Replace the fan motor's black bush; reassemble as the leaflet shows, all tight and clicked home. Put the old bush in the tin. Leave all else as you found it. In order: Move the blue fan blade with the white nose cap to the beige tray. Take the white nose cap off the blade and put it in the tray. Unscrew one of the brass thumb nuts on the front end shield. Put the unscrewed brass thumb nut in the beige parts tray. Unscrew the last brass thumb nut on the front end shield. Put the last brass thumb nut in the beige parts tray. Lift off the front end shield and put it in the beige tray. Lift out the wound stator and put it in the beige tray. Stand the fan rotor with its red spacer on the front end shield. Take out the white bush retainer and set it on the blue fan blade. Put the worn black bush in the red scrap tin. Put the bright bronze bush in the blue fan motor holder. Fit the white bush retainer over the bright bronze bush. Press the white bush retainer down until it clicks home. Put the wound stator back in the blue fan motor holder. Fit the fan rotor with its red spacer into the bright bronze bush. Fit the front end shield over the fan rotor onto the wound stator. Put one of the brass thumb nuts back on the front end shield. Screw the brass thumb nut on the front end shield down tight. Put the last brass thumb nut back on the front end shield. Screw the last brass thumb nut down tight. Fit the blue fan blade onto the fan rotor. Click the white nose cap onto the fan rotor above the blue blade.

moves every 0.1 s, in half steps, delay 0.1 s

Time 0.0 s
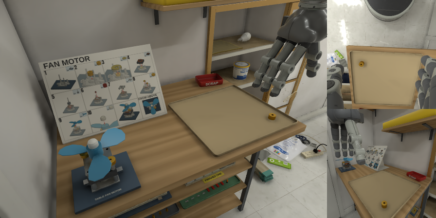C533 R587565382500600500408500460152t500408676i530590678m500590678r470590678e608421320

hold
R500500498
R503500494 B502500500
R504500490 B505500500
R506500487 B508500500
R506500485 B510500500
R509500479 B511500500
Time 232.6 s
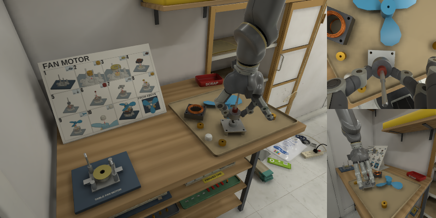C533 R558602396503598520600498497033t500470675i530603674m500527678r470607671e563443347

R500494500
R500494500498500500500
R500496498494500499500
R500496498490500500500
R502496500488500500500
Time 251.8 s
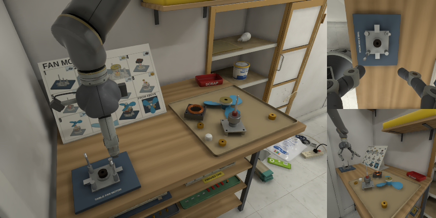C533 R457590352499600503462497592068t500453675i530625656m500545678r470625657e534463331

R464508470500494500500
R476510484
R487508490500498502500
R496504497
R500502500
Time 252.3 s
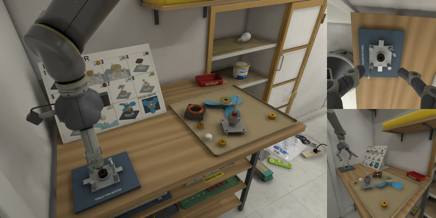C533 R451593347499600503459497591068t500453675i530625656m500545678r470625657e531467329

hold
hold
R502508500t500504500m500496500
R502518500t500505500m500495500
R500532500
R498540500t500505500m500495500
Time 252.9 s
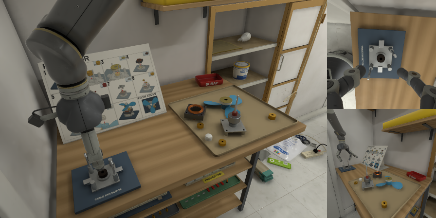C533 R451596347499600502459497591062t500456676i530625656m500542678r470625657e530470329

R500548500t500505500m500495500
R500552502m500495500
R500552500t500505500m500495500
R500544500t500505500m500495500
R500534500m500495500
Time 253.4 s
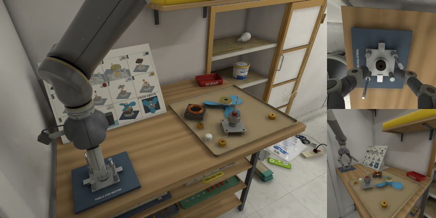C533 R450609347499600502459498591050t500462676i530625656m500535678r470625657e527480330

R500522500t500505500m500495500
R500510500t500505500m500495500
Rm500495500
Rt500504500m500495500
Rt500504500m500495500
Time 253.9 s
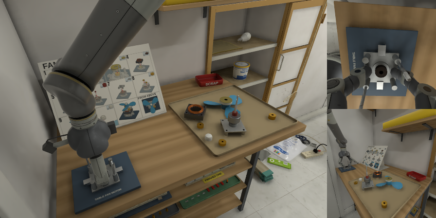C533 R451613347499600502459497591038t500468676i530625656m500529678r470625657e527482330

Rt500504500m500496500
Rt500504500m500496500
Rt500504500m500496500
Rt500504500m500495500
Rt500501500i500499501m500498499
Rt500503499i500496503m500494498r500497502
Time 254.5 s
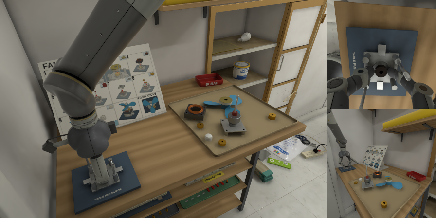C533 R451613347499600503459497591025t500473676i530625657m500522678r470625657e527482330

Ri500494506r500495505
Rt500505499i500493506m500493498r500494505
Ri500492506r500492506
Rt500505499i500492506m500493498r500492506
Rt500506498i500492506m500491497r500492506
Ri500492505m500490497r500492505
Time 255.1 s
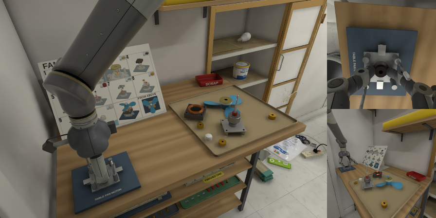C533 R451613347499600503459497591023t500475676i530614666m500521677r470614665e527482330

R500500500t500507498i500492505m500489497r500492505
R500496500i500492505r500492505
R500488500i500492505r500492505
R500472500i500492504r500492505
R500456500
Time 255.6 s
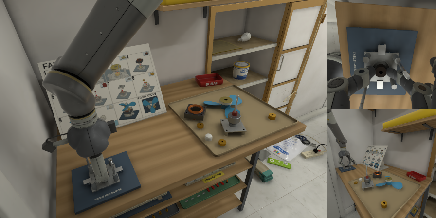C533 R451612347499600502459497591021t500475675i530602673m500520678r470603673e527480329

R500440500
R504432503i500496501
R514430514500494500500
R528438529502488498500
R548450552504486501500
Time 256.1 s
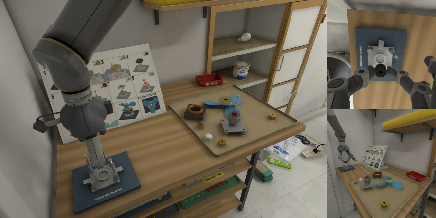C533 R453595349498600503456496590021t500475675i530595676m500520678r470598675e533466330

R562462567506484501500
R571472578508484501500e553452537
R572480580510484502500
R572488582514482504500
R570492582515482505500
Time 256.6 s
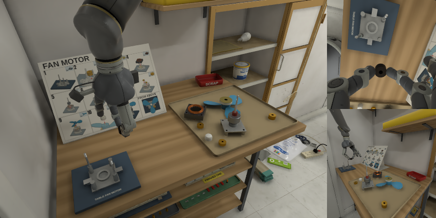C533 R470586369495599511443488581021t500475675i530594676m500520678r470598675e547452339

R570496584518484503500
R568498584518484503500
R568500584518484503500
R567502586520484503500
R565504585522484503500
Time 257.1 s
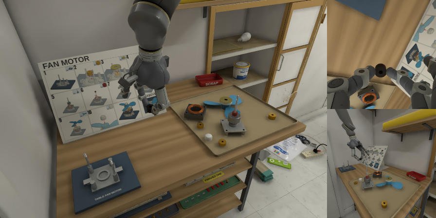C533 R489586393488596526431473567021t500475675i530594676m500520678r470598675e555445342

R565504587522484503500
R563506587520484501500
R563508589520486501500
R561510589520486501500
R561510589518484499500
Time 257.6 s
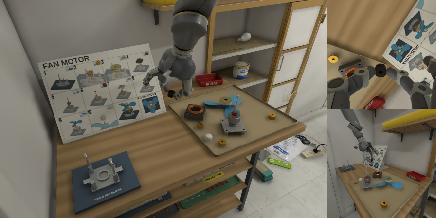C533 R507587418481589541423460549021t500475675i530594676m500520678r470598675e556446343

R560510591517484497500
R560510593517486497500e480536513
R556512592515486496500e490540525
R554512592511486496500e513538543
R556514594509486493500e543536562
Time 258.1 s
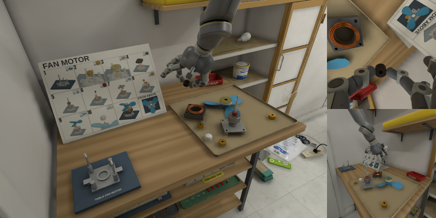C533 R523591442477583550415458531021t500475675i530594676m500520678r470598675e556455352

R554514592505486493500e570532572
R543512574503490494500e571526562
R531506560505492495500e557524548
R526504551505494497500e521524524
R523504548503494496500
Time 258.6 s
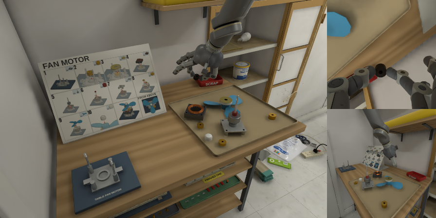C533 R536594462477583551410462520021t500475675i530594676m500520678r470598675e570463366

R529510561503490494500
R540514581505488493500
R550518593505488493500
R549520597505486493500
R541520588505488493500
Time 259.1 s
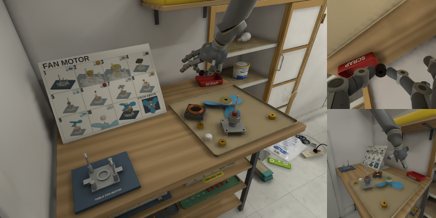C533 R546598483477583551406467510021t500475675i530594676m500520678r470598675e570482372

R534520576505490495500
R529518561505490495500
R523518548505492497500
R513516532504496499500
R505512519502498498500
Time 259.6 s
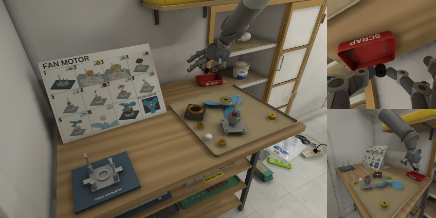C533 R554604500477583551404473500021t500475675i530594676m500520678r470598675e578502378

R501506508
R502502502502500500500
hold
R500498500502500502500
hold
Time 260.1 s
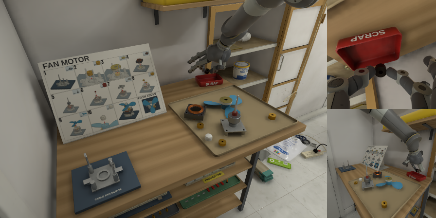C533 R555605502476583551404473499021t500475675i530594676m500520678r470598675e578504378

hold
R500506500
R498512500
R498522500
R498528500
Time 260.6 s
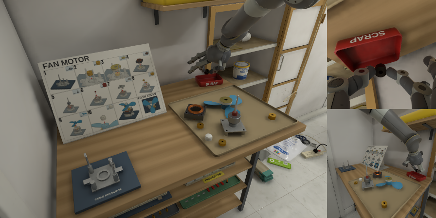C533 R554607502476582552404473499021t500475675i530594676m500520678r470598675e579507378

R500532498
R500528500
R500522500
R498516500
R498510500
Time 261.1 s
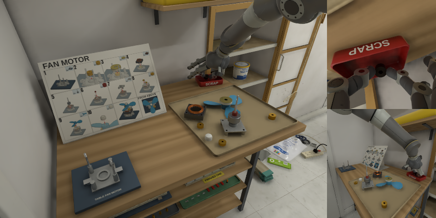C533 R554614502476582552404473499021t500475675i530594676m500520678r470598675e580513378

R500506500
hold
hold
Rt500503499m500494498
Rt500499500m500499500
R500498500t500498500m500501500
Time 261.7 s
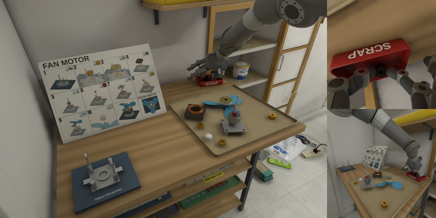C533 R554615502476582552404473499021t500475675i530594676m500520678r470598675e581515378

R500494500t500497500m500503500
R500484500t500496500m500504499
R500474500t500493500i500509496m500508500r500507496
R500464500t500495500i500519490m500508500r500515491
R500458498i500518490r500516490
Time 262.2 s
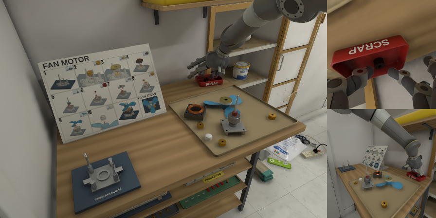C533 R554611502476582552404473499033t500470676i530598674m500526678r470601674e579509378

R506460487i500516490r500514490
R515470472i500513490r500511491e492426499
R515474468i500511492r500510492e499426496
R513478472i500508494r500508494
R509486479
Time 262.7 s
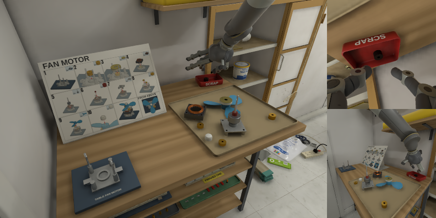C533 R557602496476582552404472499039t500468676i530622659m500530678r470622659e578491377

R504490486
R503496492r500501499
hold
hold
hold
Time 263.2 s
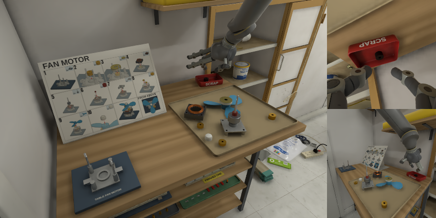C533 R558601493476582552404473499039t500468676i530624657m500530678r470623659e578488376

R502500500
R504498501
R506496503500504502500
R512492504501510506500
R517490505503512509500
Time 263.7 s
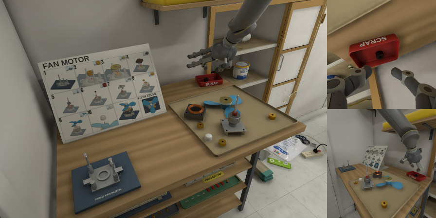C533 R559600494476582553404471502039t500468676i530624657m500531678r470623659e578487377

R521488505502514511500e510486502
R526486504502518511500e506482499
R532486501504524511500e512476502
R540486500504528513500e518470499
R549486498502530514500e518472499
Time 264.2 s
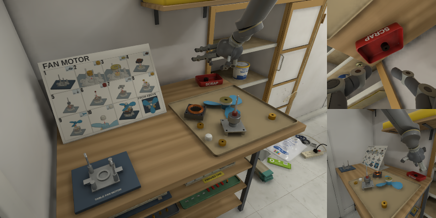C533 R567596495479577560411460520039t500468676i530624657m500531678r470623659e582481377

R556488493500532512500
R559490485498534512500
R565492476496538512500
R570498467494540509500e519464495
R570502456492540509500e527460494
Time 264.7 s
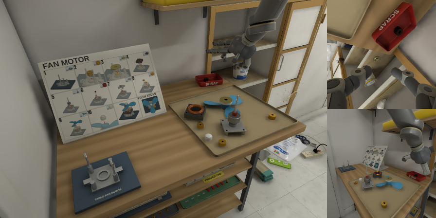C533 R585594490491577564428451549039t500468676i530624657m500531678r470623659e587471376

R568506442489540508500e530458493
R564512429485540508500e530458491
R557514420483540507500
R551516411478538509500
R540516403476538508500e536462490
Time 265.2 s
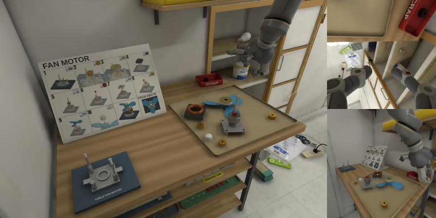C533 R602597470507585553457455578039t500468676i530624657m500531678r470623659e594460373

R533516398474536510500e530464487
R521516394474532510500e529466486
R511512394472528510500e529468486
R504508397472526512500e526470488
R495506402474524512500
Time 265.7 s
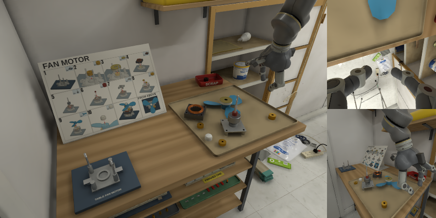C533 R607601440510595529487473595039t500468676i530624657m500531678r470623659e600451368

R490504409476520510500
R487500417478518511500e518480487
R485498427480516511500e514482488
R485496439484512510500e513486492
R488496451487510508500e513488494
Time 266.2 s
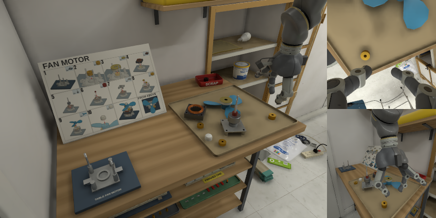C533 R604601418504599510505490599039t500468676i530624657m500531678r470623659e604445365

R490498462489508506500e511492496
R490498474491506505500e507496497
R494498487e504498499
Re502500500
hold
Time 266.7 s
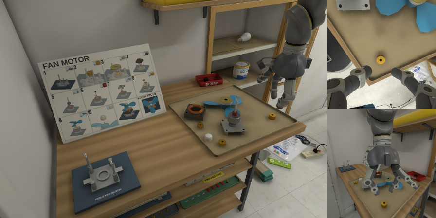C533 R602600411501600504510496599039t500468676i530624657m500531678r470623659e605443364

hold
R500502500t500498500m500501500
R500506500t500492500m500507500
R500512500
R500524500m500506500
R500532500
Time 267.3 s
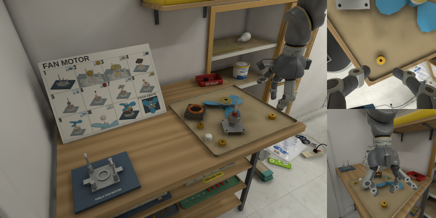C533 R602602411501600504510496599051t500462676i530624657m500536678r470623659e605445366

R500534500500500502500
R500530500
R502520500
R500512498
hold
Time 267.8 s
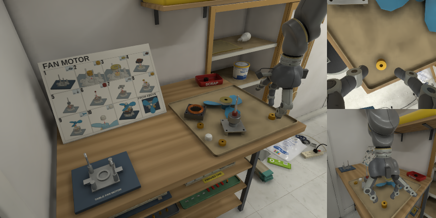C533 R602610411500600503510497599054t500460676i530624657m500538678r470623659e606451369

R500500500
hold
hold
R500506502t500504500m500495500
R500514502
R500522502t500504500
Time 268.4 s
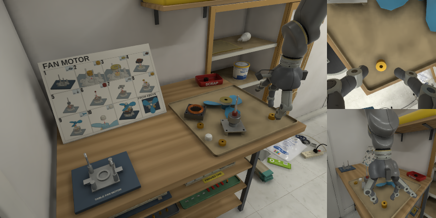C533 R602612412500600503510497599049t500462676i530624657m500535678r470623659e605452370

R500524500t500504500m500495500
R500522500t500505500m500495500
R500516500
R500508500t500504500m500495500
Rt500504500m500496500
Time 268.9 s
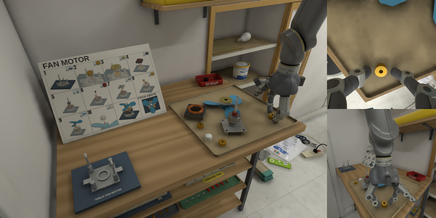C533 R602617412500600503510497599038t500467676i530624657m500529678r470623659e605456372

Rt500504500m500496500
Rt500504500m500496500
Rt500504500m500496500
Rt500504500m500496500
Rt500504500m500496500
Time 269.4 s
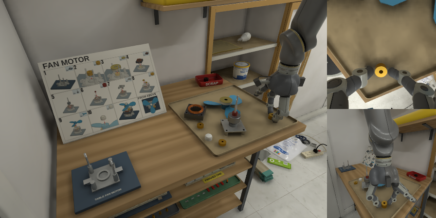C533 R602617412500600503510497599026t500473675i530624657m500522678r470623659e605456372

Rt500504500m500496500
Rt500504500m500501500
Rt500501500m500496499r500501499
Rt500505498i500497502m500491496r500498501
Rt500508497i500493506m500484494r500494505
Ri500493506r500492507
R500492500t500509497i500492506r500493505
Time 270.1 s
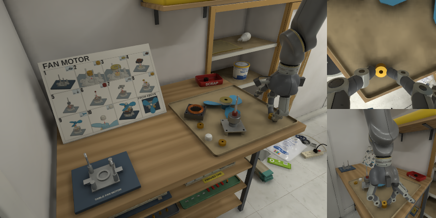C533 R602617412500600503510497599021t500476675i530619662m500520677r470615665e605456372

R500484500i500492506m500487496r500494504
R500468500i500492506r500495503
R500450500i500492505r500493504
R498430498500498500500i500492505r500493504
R492414497i500493504r500492504
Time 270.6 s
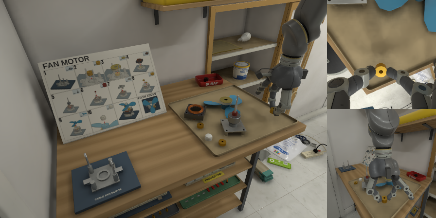C533 R602606412500600504509496599021t500476675i530607670m500520678r470606671e606447367

R476408488498494500500i500493504r500493504
R455410481498492500500i500494503r500494503
R434424471498492500500i500495503r500494503
R421438465498490500500i500496502
R413450462498490500500
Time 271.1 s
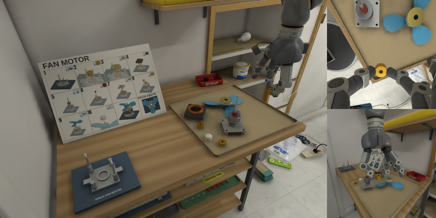C533 R588583406499600504502496600021t500476675i530599675m500520678r470597676e599430352

R407460459500492500500
R405468459500492500500
R403474458498490500500i500498500r500498500
R403480458498490500500
R401482458500492500500i500498501r500499500
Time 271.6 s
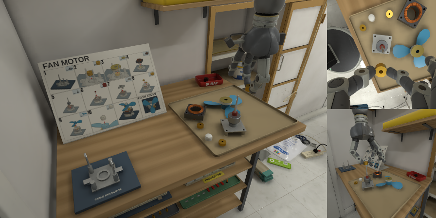C533 R561575395500600504494496600021t500476675i530596676m500520678r470594676e586425341

R402486456500492500500
R402490456498490502500
R401494458498490502500
R401496458500492500500
R402498456500492500500
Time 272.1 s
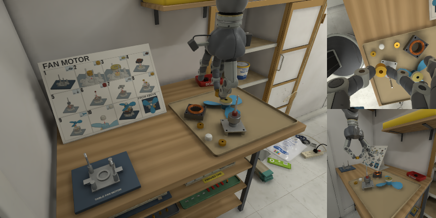C533 R534572383499600503486497599021t500476675i530595676m500520678r470594676e574425334

R402500456500490502500
R401502458500490502500
R401504458500492502500
R400508456500492502500
R402510456500490500500
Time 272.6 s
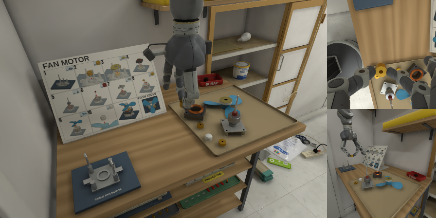C533 R506573371498600503477497597021t500476675i530595677m500520678r470594676e560431329

R403514458502490500500
R403516458502492502500
R404518456500492502500
R404522456500490502500
R405528459500490502500
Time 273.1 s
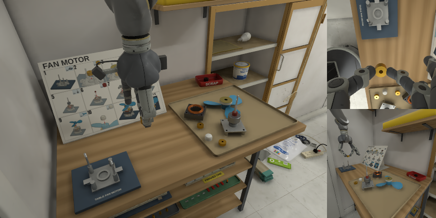C533 R479578359498600503469497595021t500476675i530595677m500520678r470594676e545442325

R405532459500490502500
R409538459502492502500
R415546462502492502500
R428558468500492502500
R447566477500492502500
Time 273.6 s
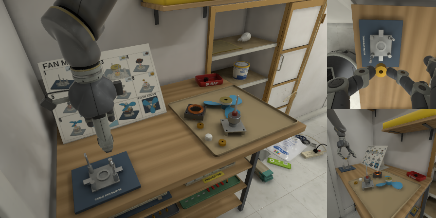C533 R455590349498600502461497592021t500476675i530595677m500520678r470594676e530461321

R471570489
R492566499502498502500
R502558502
R502546502
R502532500
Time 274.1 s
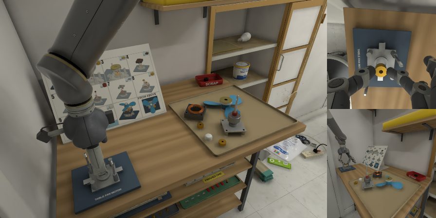C533 R451607347498600503459497591021t500476675i530595677m500520678r470594676e525475321

R500518500
R500508500
hold
hold
hold
R502502502
